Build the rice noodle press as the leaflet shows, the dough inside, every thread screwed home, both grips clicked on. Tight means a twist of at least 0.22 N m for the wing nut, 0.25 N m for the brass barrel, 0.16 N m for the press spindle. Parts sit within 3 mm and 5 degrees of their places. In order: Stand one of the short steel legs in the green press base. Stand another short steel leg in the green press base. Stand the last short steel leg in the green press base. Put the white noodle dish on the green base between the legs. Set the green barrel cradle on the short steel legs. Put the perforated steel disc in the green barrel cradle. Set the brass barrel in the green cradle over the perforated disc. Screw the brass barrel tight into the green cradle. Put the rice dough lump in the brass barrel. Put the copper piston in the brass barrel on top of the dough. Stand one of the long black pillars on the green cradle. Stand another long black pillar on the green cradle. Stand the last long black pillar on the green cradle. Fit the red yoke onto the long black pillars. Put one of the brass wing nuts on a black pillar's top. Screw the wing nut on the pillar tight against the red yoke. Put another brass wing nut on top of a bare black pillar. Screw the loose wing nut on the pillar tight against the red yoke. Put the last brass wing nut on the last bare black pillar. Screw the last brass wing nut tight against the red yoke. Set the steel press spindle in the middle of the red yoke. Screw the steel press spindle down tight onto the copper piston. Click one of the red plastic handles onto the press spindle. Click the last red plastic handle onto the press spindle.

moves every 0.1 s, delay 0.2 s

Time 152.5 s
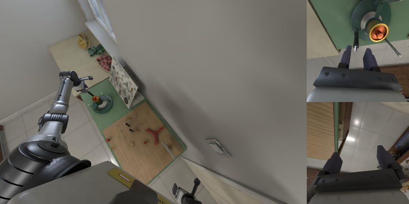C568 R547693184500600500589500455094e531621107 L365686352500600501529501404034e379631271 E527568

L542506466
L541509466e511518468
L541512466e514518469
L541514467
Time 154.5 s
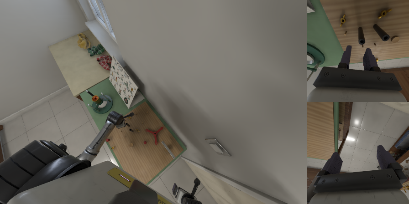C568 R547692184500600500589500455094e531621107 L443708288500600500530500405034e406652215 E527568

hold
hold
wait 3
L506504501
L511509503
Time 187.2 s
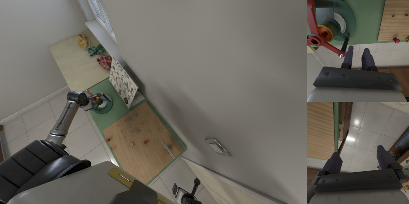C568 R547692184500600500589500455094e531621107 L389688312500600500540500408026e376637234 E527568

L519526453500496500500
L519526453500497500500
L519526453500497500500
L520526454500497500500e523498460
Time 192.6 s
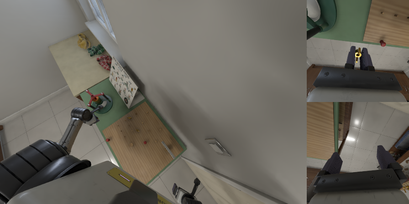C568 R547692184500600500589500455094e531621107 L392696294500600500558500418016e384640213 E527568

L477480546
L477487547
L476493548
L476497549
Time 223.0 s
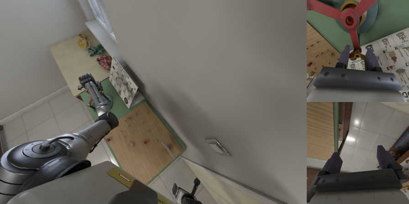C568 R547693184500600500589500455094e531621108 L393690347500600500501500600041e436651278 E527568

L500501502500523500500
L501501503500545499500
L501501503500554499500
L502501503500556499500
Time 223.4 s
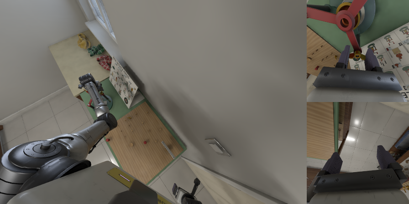C568 R547693184500600500589500455094e531621108 L393690348500600500524500597041e434651277 E527568

L502501503500556500500
L503501502501556500500
L503501502500556499500
L503501501500556499500
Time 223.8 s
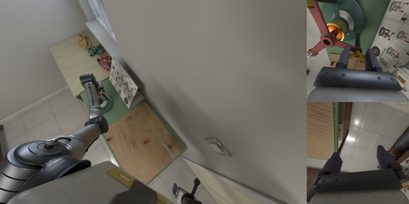C568 R547693184500600500589500455094e531621108 L394690349500600500587501550041e422652273 E527568

L503501500500556499500
L503501500500556499500
L503501499500556500500
L502501498500556500500
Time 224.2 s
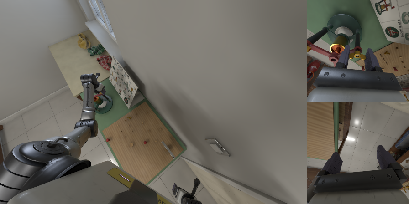C568 R547693184500600500589500455094e531621108 L396690349500600500595500470041e409650269 E527568

L502501498500556499500e473489496
L501501498500552499511
L500501499500533500500
L500501500500513500500
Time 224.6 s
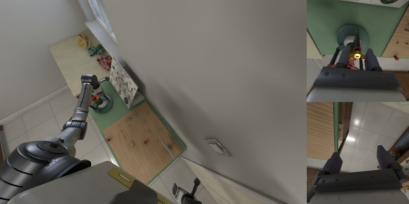C568 R547693184500600500589500455094e531621108 L397690348500600500544500410041e397645267 E527568

hold
hold
hold
hold
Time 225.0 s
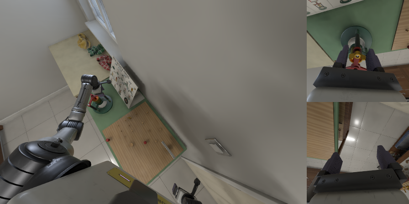C568 R547692184500600500589500455094e531621107 L397691348500600500525500403052e392643266 E527568

hold
L507495501
L514492500
L518494491
L518498481
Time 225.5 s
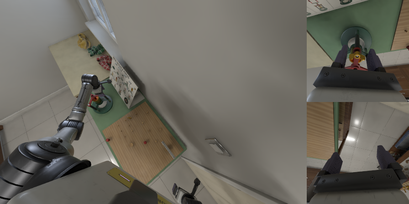C568 R547692184500600500589500455094e531621107 L399689348500600500525500403052e393643266 E527568

L510501474
L498501475
L481500479
L469500485e487496483
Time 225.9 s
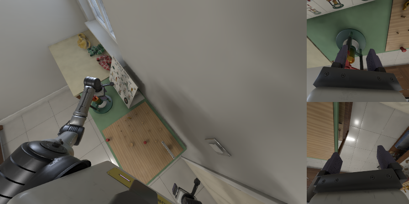C568 R547692184500600500589500455094e531621107 L404688340500600500525500403052e393646260 E527568

L464501495
L468500506
L483499517
L500499523
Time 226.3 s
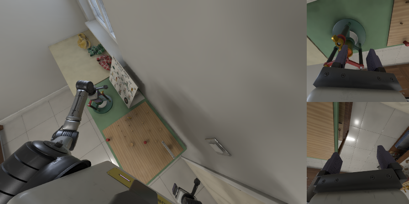C568 R547692183500600500589500455094e531621108 L392689335500600500524500403052e388644254 E527568

L518500522
L532500517
L538500506
L533500494
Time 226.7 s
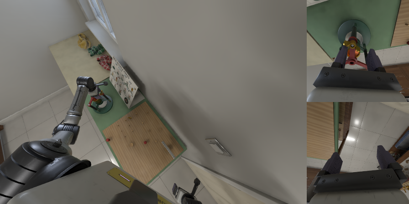C568 R547693184500600500589500455094e531621108 L394689343500600500525500403052e389642261 E527568

L515501483
L498501477e497505478
L481501478
L468502483
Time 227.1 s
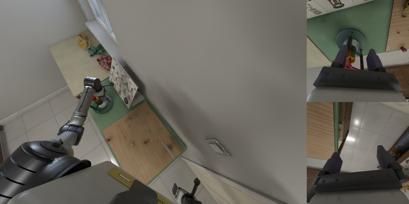C568 R547693184500600500589500455094e531621107 L404688341500600501524501403053e393645260 E527568

L463501494
L468500507
L486499519
L503499523
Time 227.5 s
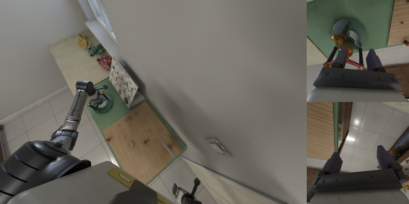C568 R547692183500600500589500455094e531621108 L392689336500600500524500403052e388644254 E527568

L520499521
L533499516
L538500505
L532501492e514510494
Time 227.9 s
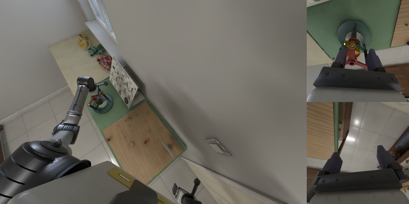C568 R547692184500600500589500455094e531621108 L394689344500600500525500403052e389642261 E527568

L512501481
L495501477
L479501479
L467501485
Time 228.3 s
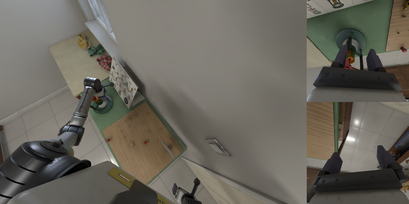C568 R547693184500600500589500455094e531621107 L404689340500600501525501403053e393646260 E527568

L462501495
L469500508
L489499519
L506499524
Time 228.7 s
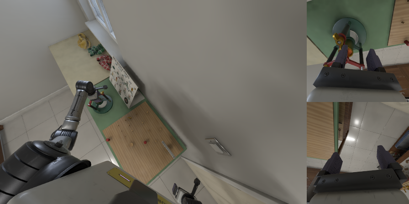C568 R547693183500600500589500455094e531621108 L391689336500600500524500403052e387643254 E527568

L522499521e516504521
L534499515
L537500503
L530501491
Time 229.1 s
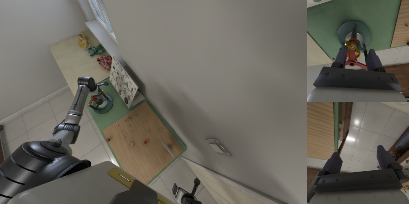C568 R547693184500600500589500455094e531621108 L395689344500600500525500403052e389642262 E527568

L510501480
L493501476
L476501479
L465501486
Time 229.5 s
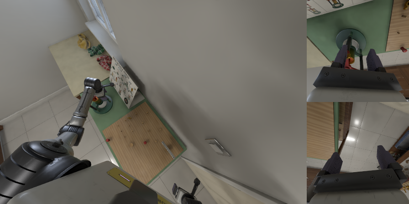C568 R547693184500600500589500455094e531621107 L404689340500600501524501403053e393646260 E527568

L463500498
L472499510e493494509
L488499517e501497516
L499500518
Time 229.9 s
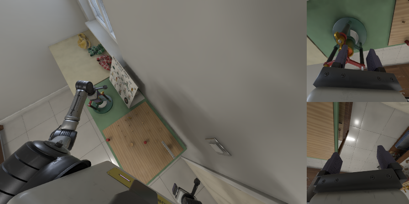C568 R547693183500600500589500455094e531621108 L391690336500600500524500403052e386643254 E527568

L504499514
L505499509
L502500510
L500501513
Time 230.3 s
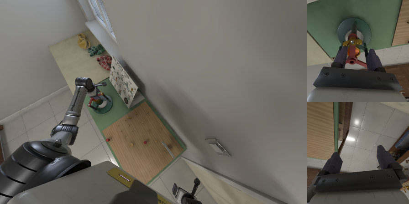C568 R547692184500600500589500455094e531621107 L390689342500600500525500403052e387642260 E527568

L503502512
L507503506
L511504502
L512503502500497500500
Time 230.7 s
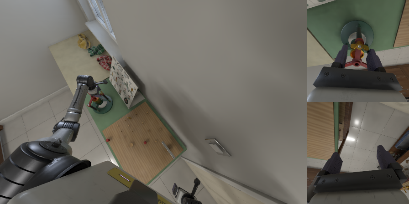C568 R547693184500600500589500455094e531621107 L391690347500600500525500403052e389641264 E527568

L508501502500482500500
L503500501500466500500
L501500500500458500500
L501500500500456500500e526513501
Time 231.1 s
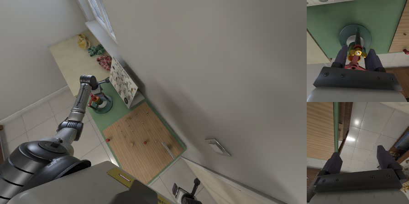C568 R547693184500600500589500455094e531621107 L395691347500600500542500409052e392643266 E527568

L500500500500456501500
L501501500500460501500
L500501500500475500500
L500500500500491500500
